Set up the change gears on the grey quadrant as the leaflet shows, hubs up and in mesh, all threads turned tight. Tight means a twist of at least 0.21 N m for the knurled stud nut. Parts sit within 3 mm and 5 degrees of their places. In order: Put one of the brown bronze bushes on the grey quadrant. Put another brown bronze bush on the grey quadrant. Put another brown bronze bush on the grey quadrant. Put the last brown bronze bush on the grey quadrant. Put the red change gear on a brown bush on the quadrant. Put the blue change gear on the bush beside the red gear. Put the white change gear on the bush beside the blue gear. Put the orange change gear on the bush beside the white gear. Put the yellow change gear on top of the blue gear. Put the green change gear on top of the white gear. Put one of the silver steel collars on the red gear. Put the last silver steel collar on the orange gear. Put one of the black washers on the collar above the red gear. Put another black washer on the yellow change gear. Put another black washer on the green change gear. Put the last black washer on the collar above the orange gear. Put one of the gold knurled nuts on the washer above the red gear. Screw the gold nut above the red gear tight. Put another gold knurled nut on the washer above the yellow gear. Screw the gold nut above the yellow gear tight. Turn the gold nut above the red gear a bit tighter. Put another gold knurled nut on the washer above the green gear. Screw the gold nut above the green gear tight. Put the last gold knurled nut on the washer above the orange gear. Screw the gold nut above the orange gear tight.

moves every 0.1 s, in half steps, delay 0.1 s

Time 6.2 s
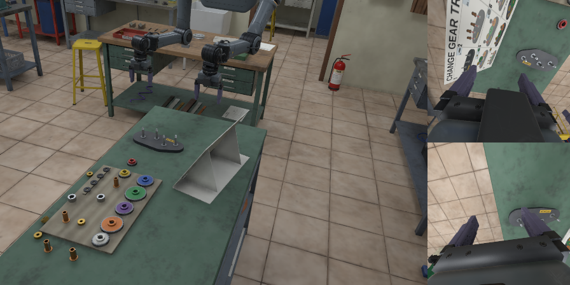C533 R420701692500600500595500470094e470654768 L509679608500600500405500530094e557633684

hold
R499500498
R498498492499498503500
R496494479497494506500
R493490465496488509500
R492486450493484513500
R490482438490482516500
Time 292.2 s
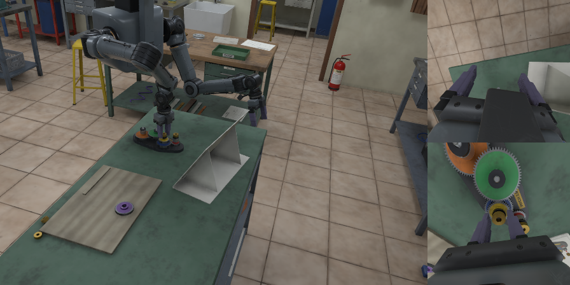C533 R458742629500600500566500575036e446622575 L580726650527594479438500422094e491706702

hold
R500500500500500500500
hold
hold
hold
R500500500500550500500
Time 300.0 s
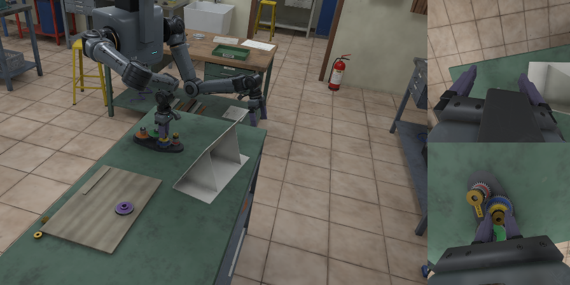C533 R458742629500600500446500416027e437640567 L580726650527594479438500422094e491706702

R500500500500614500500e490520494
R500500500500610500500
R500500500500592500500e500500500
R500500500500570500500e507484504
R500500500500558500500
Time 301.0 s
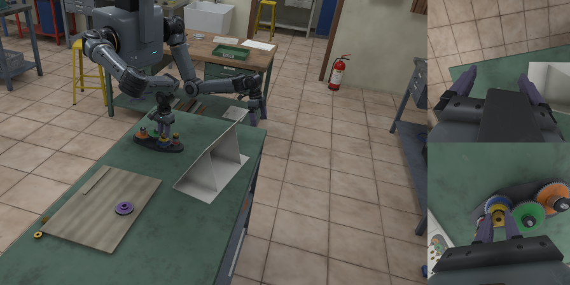C533 R458742629500600500415500553027e435645565 L580726650527594479438500422094e491706702

R500500500500494500500 L500500500
hold
hold
hold
hold
R500500500500522500500e507486504
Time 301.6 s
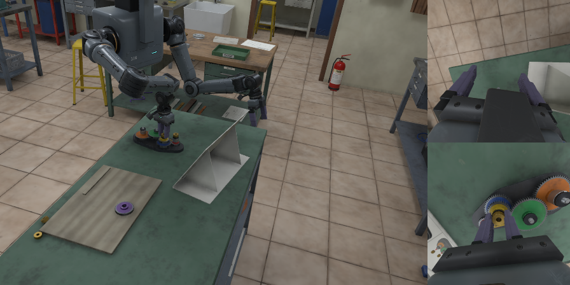C533 R458742629500600500418500557026e435645565 L580726650527594479438500422094e491706702

R500500500500546500500e509480502
R500500500500558500500
R500500500500558500500
R500500500500558500500e497508500
R500500500500556500500
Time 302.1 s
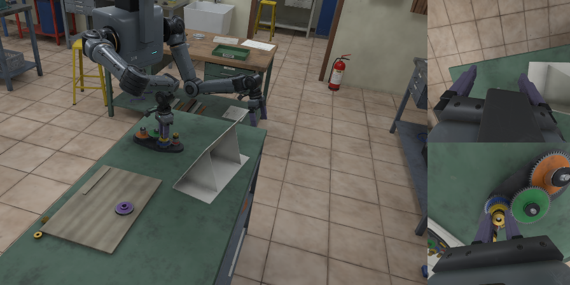C533 R458742629500600500445500583027e435644566 L580726650527594479438500422094e491706702

R500500500500534500500
R499500499500512500500
hold
hold
hold
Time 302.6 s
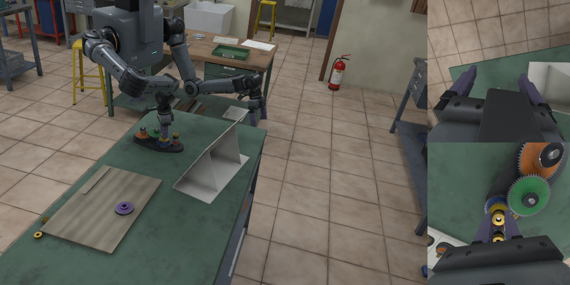C533 R458742629500600500468500595027e435645565 L580726650527594479438500422094e491706702

hold
R500500500500522500500
R500500500500544500500
R500500500500552500500
R500500500500554500500e503492500
R500500500500554500500e510480504
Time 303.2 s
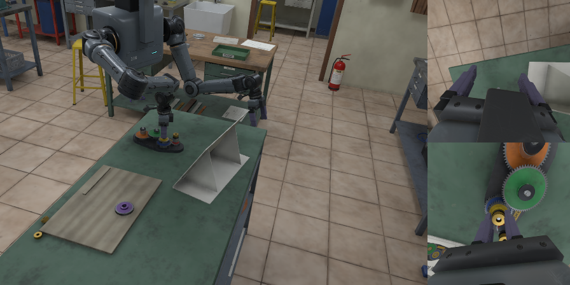C533 R457742629500600500499500600027e434647565 L580726650527594479438500422094e491706702

R500500500500550500500
R500500500500532500500
hold
hold
R501500499500502500512
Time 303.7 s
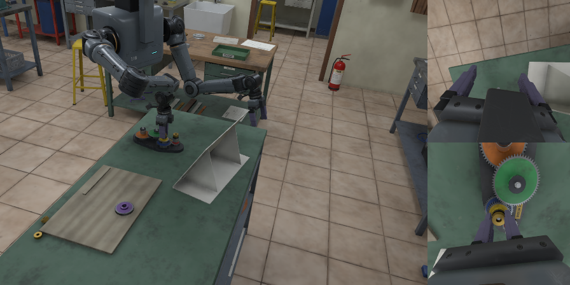C533 R457742629500600500527500596027e435645565 L580726650527594479438500422094e491706702

hold
hold
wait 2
R500500500
hold
hold
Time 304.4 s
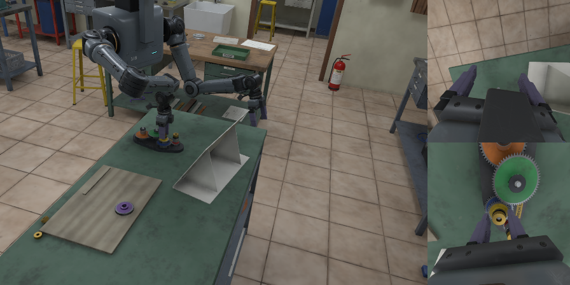C533 R458742629500600500527500596039e435645565 L580726650527594479438500422094e491706702

hold
R501484501500488500500
R504470501500474500500e507472501
R507470501500458500500e510466504
R510476501500444500500e509470502
R511482502500432500500e510474506
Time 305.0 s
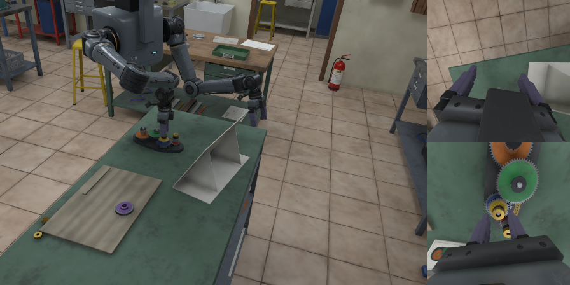C533 R458738629500600500509500600039e436640565 L580726650527594479438500422094e491706702

R513488504500428500500e510478506
R514492502500428500500e510478506
R513494501500428500500
R513494501500428500500
R511496502500426500500
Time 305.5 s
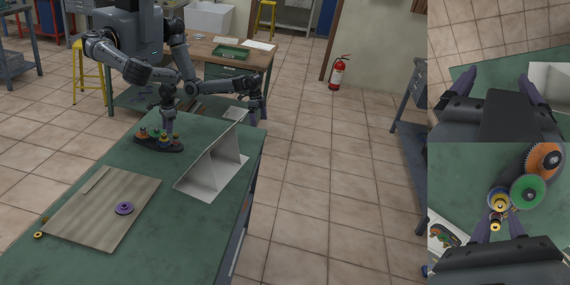C533 R462734629500600500444500583039e439634567 L580726650527594479438500422094e491706702

R513498501500426500500
R513498501500428500500e510482509
R511500502500428500500e514480515
R511500502500426500500
R513500501500426500500
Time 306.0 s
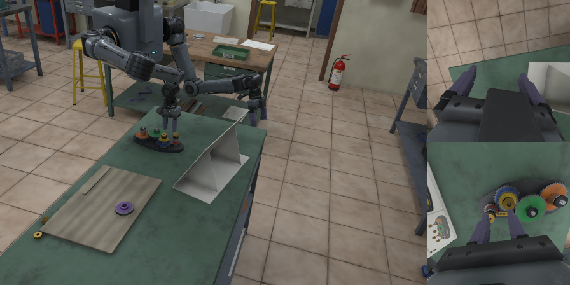C533 R465734630500600500404500527039e441629570 L580726650527594479438500422094e491706702

R513498501500428500500
R513500501500428500500
R511502502500426500500e512478513
R511502502500426500500
R513500501500428500500
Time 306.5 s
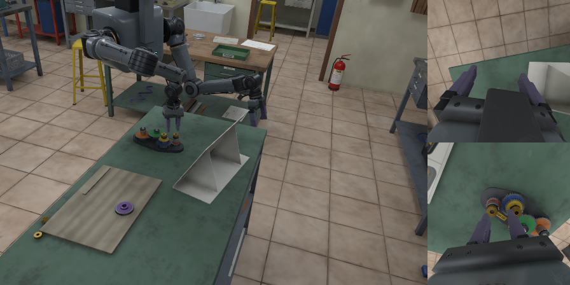C533 R469734630500600500409500458039e444625573 L580726650527594479438500422094e491706702

R511502502500434500500
R510502501500442500500
R509502502500454500500
R507500501501464499500
R506502500501474499500
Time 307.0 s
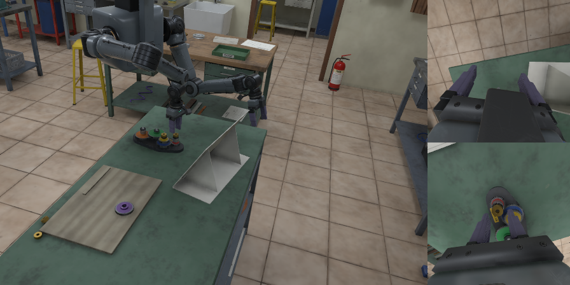C533 R472734631500600500448500415039e447622576 L580726650527594479438500422094e491706703

R503502500500480500500
R501502501500486500500
R500502500500492500500e503494505
hold
R500500500
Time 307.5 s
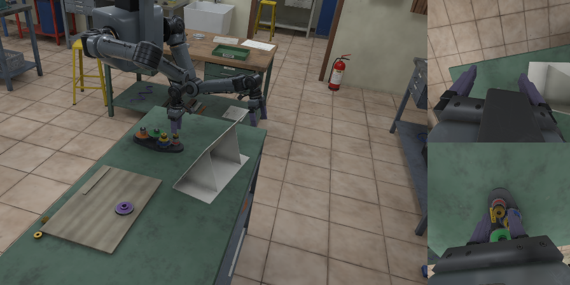C533 R472735631500600500464500407039e447621577 L580726650527594479438500422094e491706703

hold
hold
R500520500
R500538500
R500536500
R500524500500500500461
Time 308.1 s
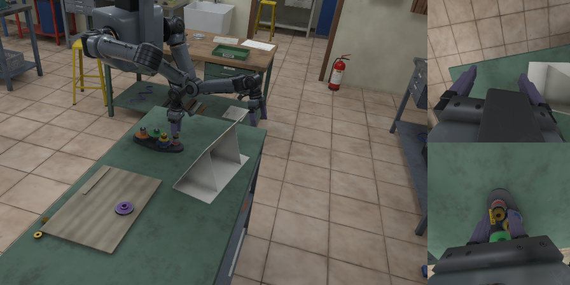C533 R472739631500600500464500407039e448624578 L580726650527594479438500422094e491706702

R500512500
hold
hold
hold
hold
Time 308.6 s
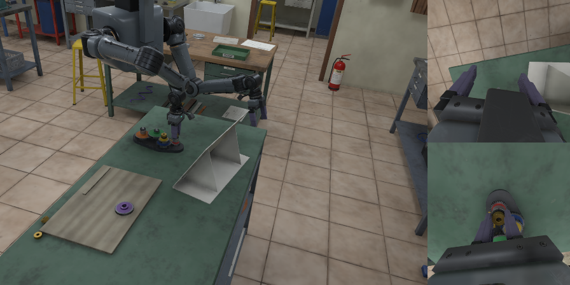C533 R472742631500600500464500407026e449626578 L580726650527594479438500422094e491706703

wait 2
R500500500500544500500
R500500500500588500500e491524489
R500500500500604500500
R500500500500604500500
R500500500500604500500e489526488
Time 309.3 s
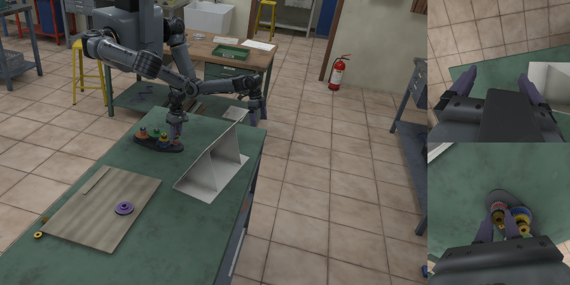C533 R472742631500600500422500438026e447631575 L580726650527594479438500422094e491706702

R500500500500600500500
R500500500500584500500
R500500500500566500500
R500500500500558500500
R500500500500558500500e499510501
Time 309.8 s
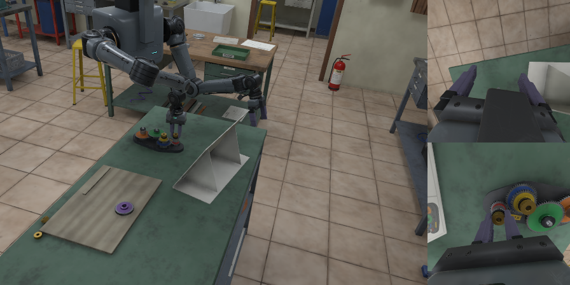C533 R472742631500600500402500518026e444638573 L580726650527594479438500422094e491706702

R500500500500558500500
R500500500500558500500
R500500500500558500500
R500500500500558500500
R500500500500560500500
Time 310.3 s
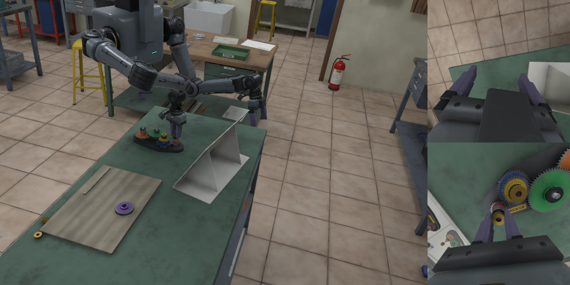C533 R472742631500600500425500566027e442641572 L580726650527594479438500422094e491706703

R500500500500560500500
R500500500500558500500e500502500
R500500500500558500500e507484504
R500500500500558500500
R500500500500556500500e500502500
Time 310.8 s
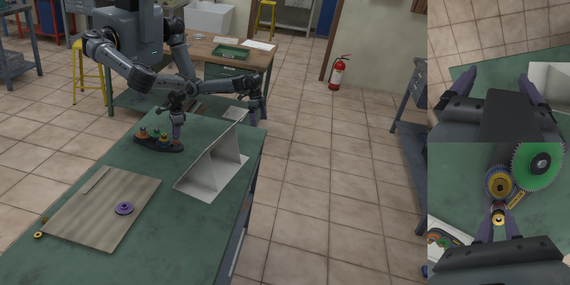C533 R472742631500600500471500596027e442643572 L580726650527594479438500422094e491706702

R500500500500536500500
hold
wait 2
R500500500500502500512
hold
hold
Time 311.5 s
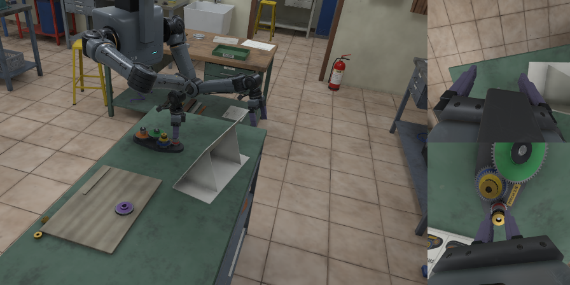C533 R472742631500600500497500600026e442643572 L580726650527594479438500422094e491706702

hold
hold
hold
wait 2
R495478493500496500500
R485458484500488497500
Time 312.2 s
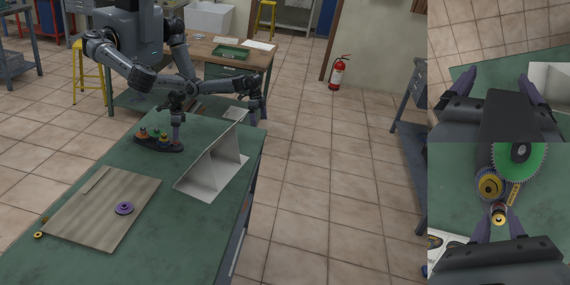C533 R472742631500600500498500600038e442643572 L580726650527594479438500422094e491706702

R461462454498474496500
R436478427497458492500
R423490412495448490500e398470425
R418496408494444492500
R417498407492444491500
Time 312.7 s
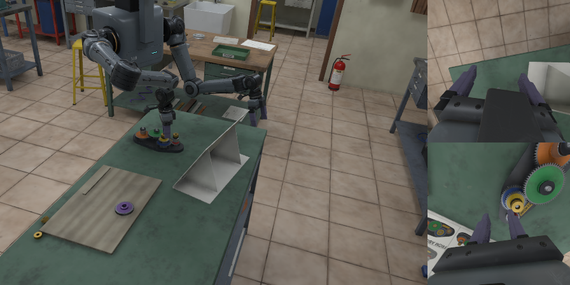C533 R460735616507600498468504595038e425635558 L580726650527594479438500422094e491706702

R414500407491444489500
R417500407490444491500e321490463
R420500410488444492500e311494487
R423500412488446492500e301500507
R421500414488448492500e298506537
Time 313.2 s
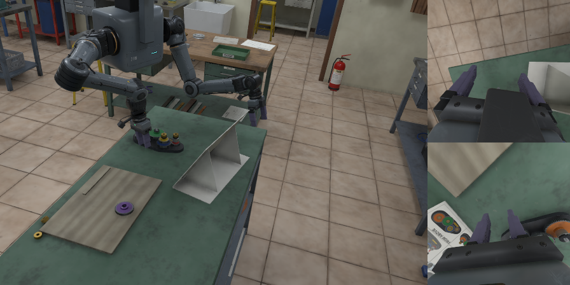C533 R437734590517598496425516564038e379632545 L580726650527594479438500422094e491706702

R423500415485448492500e307518563
R424500416484448491500
R421500411483448492500
R418498406481446491500
R415498406480446493500
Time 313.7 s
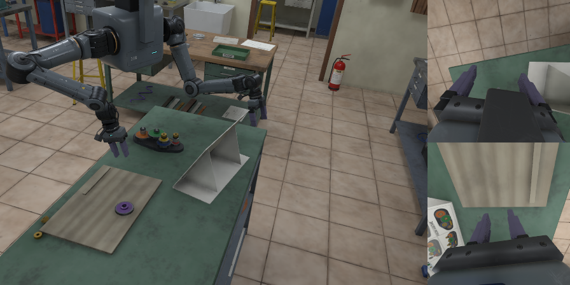C533 R416734566527596494406528518038e329636564 L580726650527594479438500422094e491706702

R415498406478446494500
R417498404477446493500
R418498406475446491500
R415498406474446493500
R418498406473448494500e491492513
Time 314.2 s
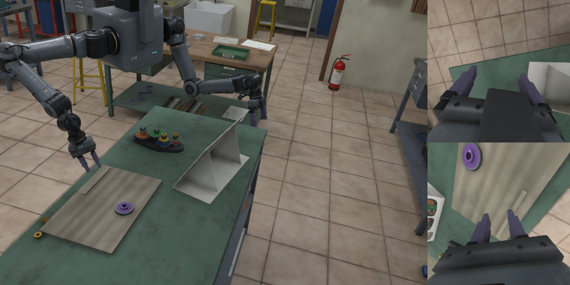C533 R392734540538592492413533464038e311634583 L580726650527594479438500422094e491706702

R418498406473448494500e499496499
R418498406473448494500e509496487
R415498406470450495500e513496477
R418498406467450495500e522498469
R420502410469452496500
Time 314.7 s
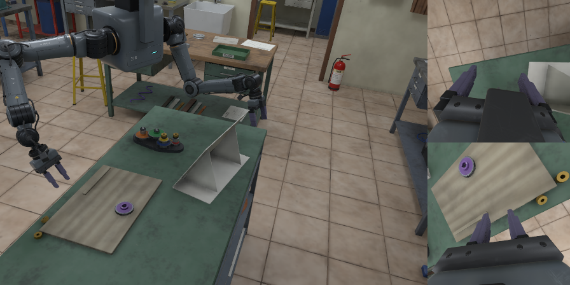C533 R369733513548587490444522420038e312632582 L580726650527594479438500422094e491706702

R427508416471458496500
R441522434476468497500
R464538460484480499500
R482544481492490500500
R495540493
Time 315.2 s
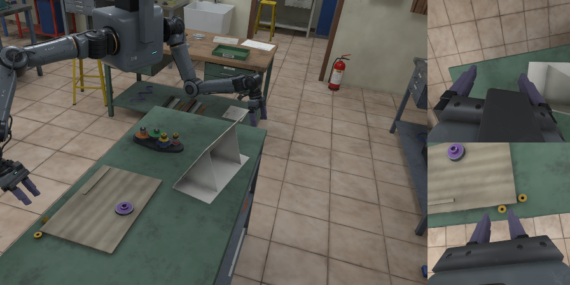C533 R352737494555582488476502403038e323635569 L580726650527594479438500422094e491706702

R499530499
R500520500
R499512501
hold
R500502500
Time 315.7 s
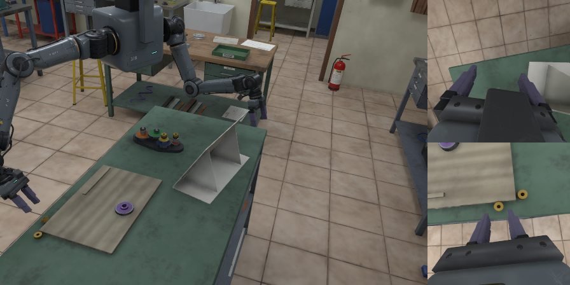C533 R351745493555582488478500403038e327637565 L580726650527594479438500422094e491706702

hold
hold
R514520496
R529542491499500501500
R541552491e560540465
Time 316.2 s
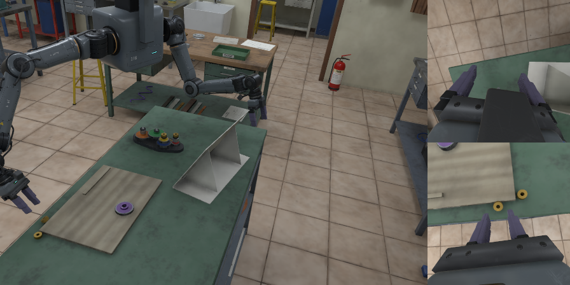C533 R352747493555582487477500403038e329638564 L580726650527594479438500422094e491706702

R539556495e544550480
R530548497
R520532502500502500461
R507512498
hold
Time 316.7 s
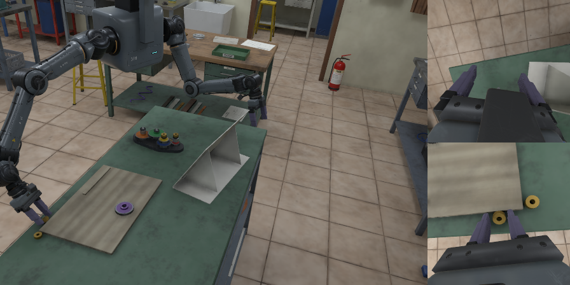C533 R361758491555583487477500403038e340648558 L580726650527594479438500422094e491706702

hold
hold
hold
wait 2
R500496500e500494500 L500496500e500494500
R500482500e500482500 L500482500e500482500
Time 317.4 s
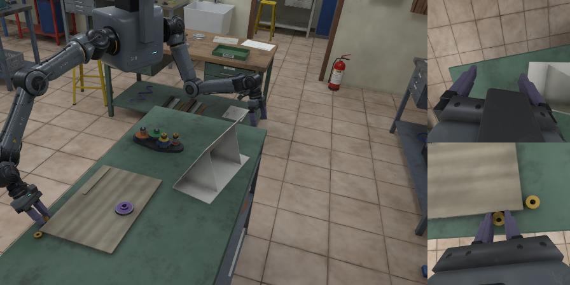C533 R361759491555583487477500403026e340648558 L580726650527594479438500422094e491706702

R500466500e499464501 L500466500e500468500
R501452499e496452502 L500454500e501460499
R501448499e494446500 L500450500e503458497
R500456500e497454500 L500458500e501460499
R500466500e503466500 L500466500e499462501
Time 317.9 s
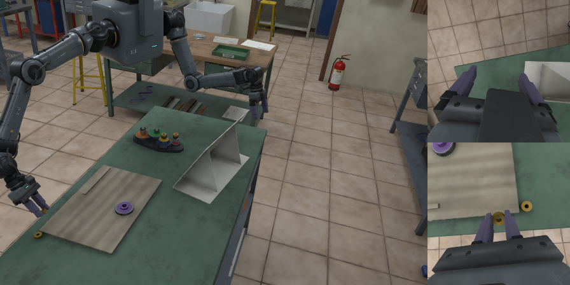C533 R361748491555583487477500403026e339638558 L580715650527594479438500422094e492697702

R499478501e508480500 L500478500e496464504
hold
R501500501
hold
hold
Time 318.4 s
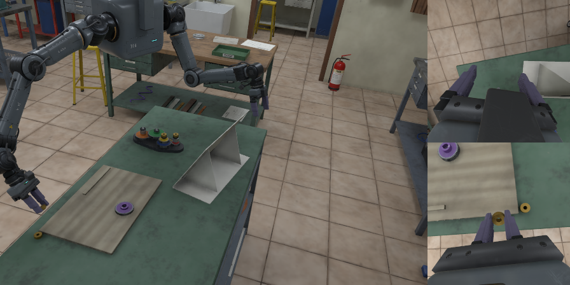C533 R361744491555583487477500403026e341633558 L580711650527594479438500422094e491691703

hold
R500474500
R502450507499498501500
R516450533495490506500
R535466563491478510500e430448545 Le501500499
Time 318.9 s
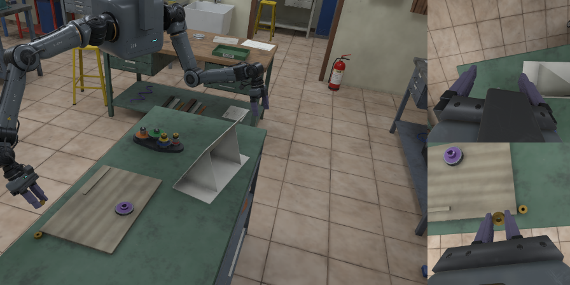C533 R361737492554583486478498403026e336626559 L580711650527594479438500422094e491691703

R552478586488470513500e444458544
R558488600484464518500e454464539
R564496605483460517500
R563502610484460515500
R563502610484460515500
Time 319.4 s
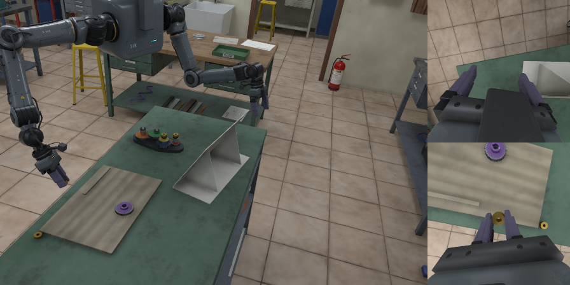C533 R376733518545588489511482402026e321615571 L580711650527594479438500422094e491691702

R563502610485460516500
R563502610485460516500e499502501
R563502610487460515500
R561502608488460516500
R561502608490460515500
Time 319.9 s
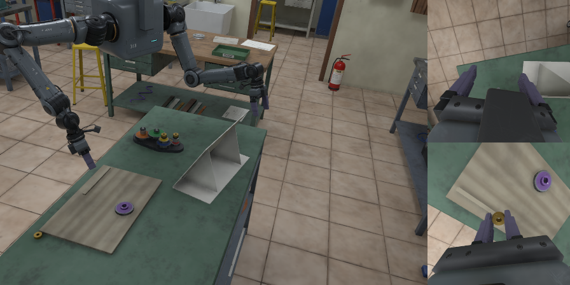C533 R393734549535593491550474417026e320613572 L580711650527594479438500422094e491691702

R563500610490458515500
R563500610491458516500
R561502608492458515500
R561502608494458513500
R561502608495458514500e616566442
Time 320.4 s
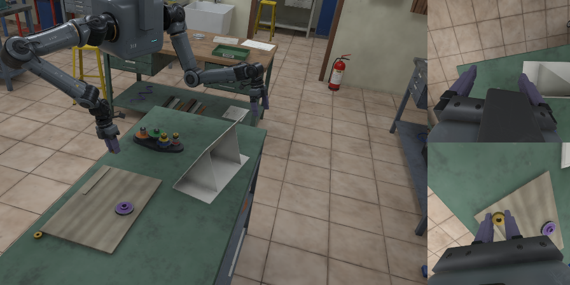C533 R410734579524597494581477447026e332622561 L580711650527594479438500422094e491691702

R561502606495458514500e651568445
R559500599494460513500e677566457
R555500597496462513500e691562478
R554500596496462513500e701556500
R555502597496462513500
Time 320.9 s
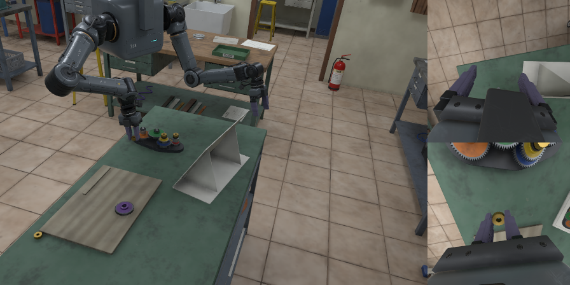C533 R427734607514599497598486483026e374640549 L580711650527594479438500422094e491691702

R557502599499462513500
R555500597501462511500e682504566
R551500591501464511500e674470575
R542500573500470508500e636458570
R532500558502478507500e595460558
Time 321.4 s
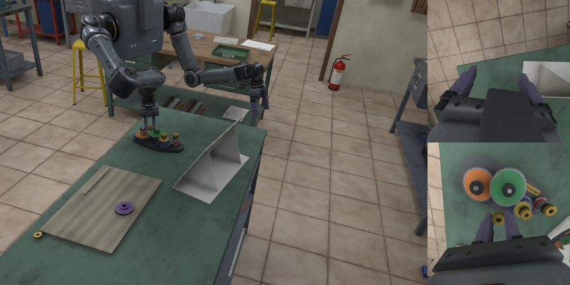C533 R441735633504600499598496519026e425644563 L581711650527594479438500422094e491691702

R522500541503484505500e559474545
R517498529502488504500e534490531
R511498521500492503500e518502519
R506500514500494500500
R502500507
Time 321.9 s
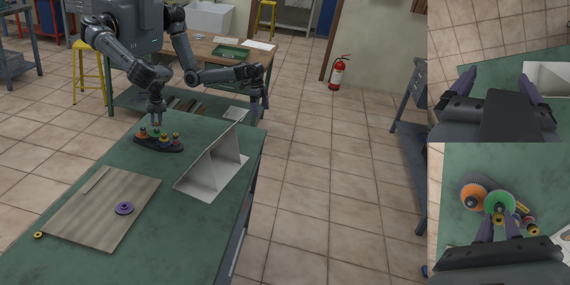C533 R446735643500600500595500531026e441639574 L580711650527594479438500422094e491691702

R501500501
hold
hold
R500500500500498500500
R500500500500490500500
R500500500500480500500
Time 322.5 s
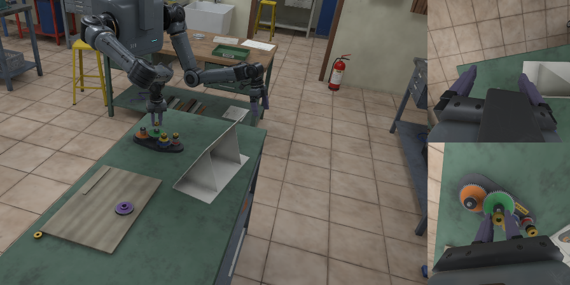C533 R447735643500600500595500532026e442639575 L580711650527594479438500422094e491691702

R500502500501476501500
R500502500501476501500
R500502500500476500500
R500502503500478500500
R499506501500486500500
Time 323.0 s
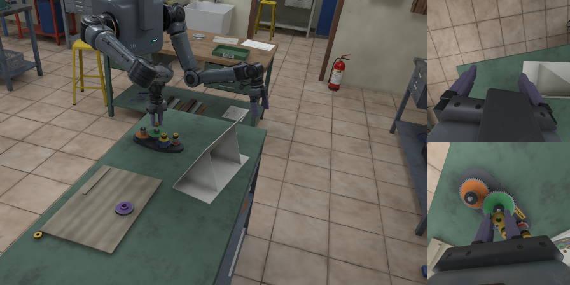C533 R447735643500600500585500552026e442638575 L580711650527594479438500422094e491691702

R500510500
R500512500
R500510500
R500510500
R500510500
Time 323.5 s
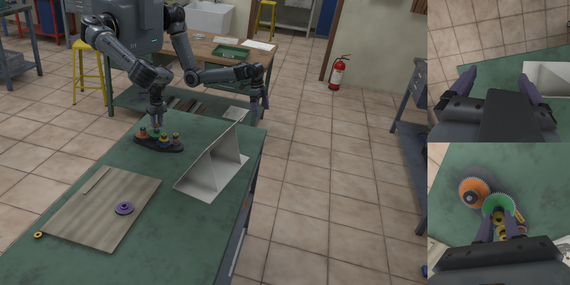C533 R447738643500600500582500557026e442640576 L580711650527594479438500422094e491691702

R500510500
R500512500
R499512499
R500508500
R500500500
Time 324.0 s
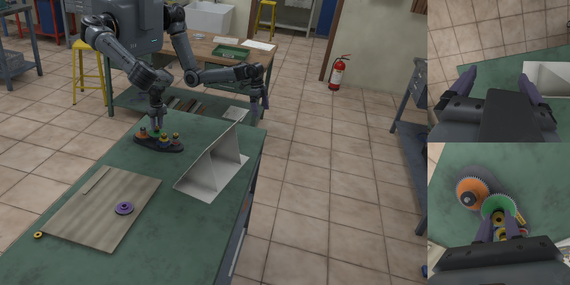C533 R447741643500600500582500557026e442642576 L580711650527594479438500422094e491691702

hold
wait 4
R500500500500550500500
R500500500500600500500
R500500500500616500500
R500500500500616500500e500502500
